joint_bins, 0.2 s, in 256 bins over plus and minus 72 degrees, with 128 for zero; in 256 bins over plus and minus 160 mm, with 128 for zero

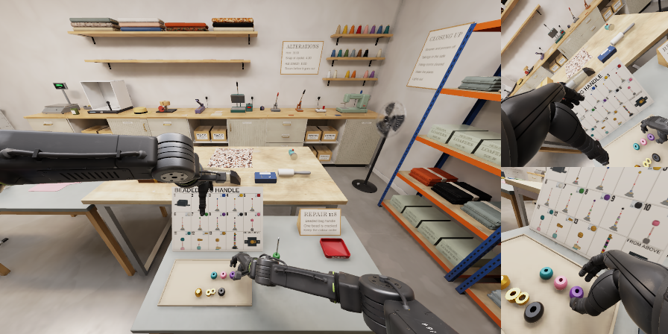R joints 48 21 -89 81 20 -31 89, 505 55 46, -8 49 -87, 99 17 0, 36, tips 12 15 104, 20 64 105, 5 64 105, -8 34 51, -18 34 46. L joints 127 40 -113 118 78 -70 80, 502 114 424, 0 0 -100, -100 0 0, 81, tips 13 10 103, 18 -89 104, 3 -90 105, -11 -90 102, -24 -88 86. Torso joints 821. Base. Camera 145 -1 736, 86 -2 -51, -2 -100 0

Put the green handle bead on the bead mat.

129 141 130 150 125 116 134 117 128 128 128 128 128 128 128 128 129 127 129 130 128 128 128 128 128 128 128 128 128 128 255 128 128 128 128 128 128 128 128 128 128 128 128 128 128 128 128 128 128 128
